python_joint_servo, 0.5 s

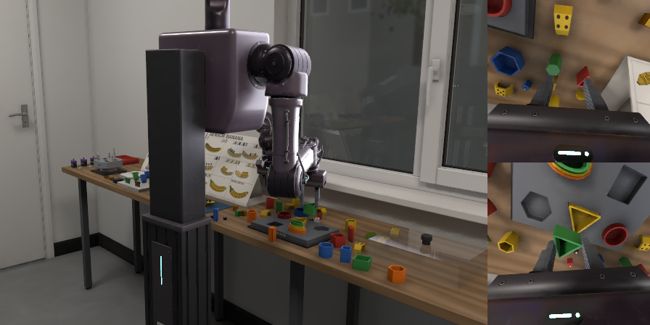R joints -4 3 -22 104 -4 -89 9, 436 -81 96, 17 5 -98, -30 95 0, 42. L joints 55 31 -75 77 -69 -34 128, 528 145 84, 17 1 -98, -6 100 0, 48. Torso joints 826. Base. Camera -961 -956 556, 75 63 -19, 65 -76 1
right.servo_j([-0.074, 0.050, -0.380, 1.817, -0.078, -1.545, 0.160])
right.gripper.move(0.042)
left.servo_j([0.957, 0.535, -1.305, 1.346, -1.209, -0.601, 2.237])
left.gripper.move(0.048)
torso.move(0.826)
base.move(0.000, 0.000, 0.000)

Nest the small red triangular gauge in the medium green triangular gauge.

right.servo_j([-0.105, 0.074, -0.463, 1.836, -0.083, -1.525, 0.177])
right.gripper.move(0.032)
left.servo_j([0.941, 0.493, -1.236, 1.185, -1.220, -0.646, 2.456])
